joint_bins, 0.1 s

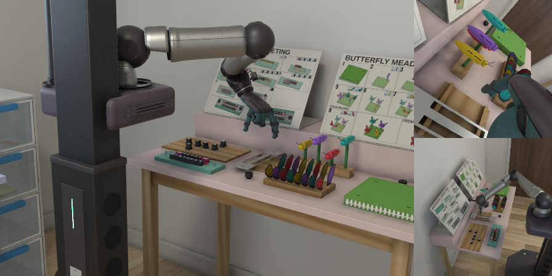R joints 46 87 70 93 67 -97 -41, 548 -132 114, 0 0 -100, 0 -100 0, 96, tips 15 -12 123, 23 102 126, 6 106 126, -10 40 66, -21 39 59. Torso joints 770. Base. Camera -1005 -1055 589, 77 57 -27, 60 -80 2

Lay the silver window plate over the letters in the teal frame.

125 132 123 126 124 131 130 202 128 132 128 128 124 128 128 125 128 128 128 128 128 128 128 128 128 128 128
